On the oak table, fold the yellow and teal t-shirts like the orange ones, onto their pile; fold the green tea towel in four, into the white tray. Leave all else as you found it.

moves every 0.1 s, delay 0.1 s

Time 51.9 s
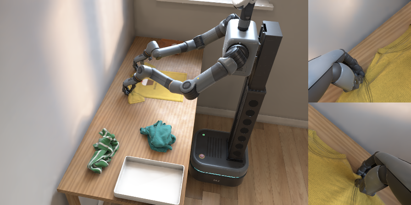C543 R478805677499600500401499517000t518543620i525558623m506558623r487555621e588759699 L466805612499600500598501483000t517452619i524445623m506443623r487445621e557747546

Rt503525487m500492496r500499500 Lm500508497r500501500
Rt504525487i499482493m500491496r500498500 Lr500501500
Lt505480489i499517493
Li499517492m500508496r500501500
L500504500r500501500
Rt504526486i498482492m500491496 Lt505479488i499518492r500502500
Lr500501500
hold
Lm500509496
hold
R500498500r500499500 L500498499
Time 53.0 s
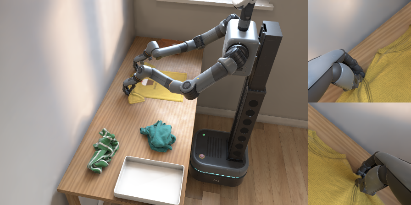C543 R478805677499600500401499517000t517544621i524558624m506557624r487553621e588759699 L466804612499600500598501483000t516450619i524446624m506445624r487449621e557747546

R500487501 L500487499500500498500r500501500
R500476501m500490496 L499476499500500499500
R500470500500500502500 L500471500500500502500
R501470500501500504500i498481492 L501472500501500504500
R501471500501501506500 L500471499501500506500
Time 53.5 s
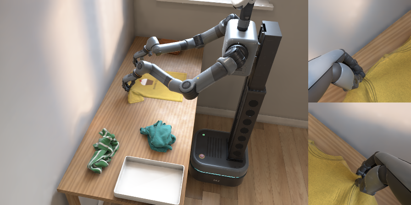C543 R478795677498600500402498517000t517544621i525558624m506557624r487553621e588758701 L466795612498600500598502483000t516450619i524446624m506445624r487450621e556745544

R500473501501501507500 L500473500501500507500
R500473501501500507500 L500473500501500507500
R500473500502500508500 L500473500502500508500e501494489
R500473500502500508500 L499473500502500508500
R499472501501500507500 L499472500501500507500
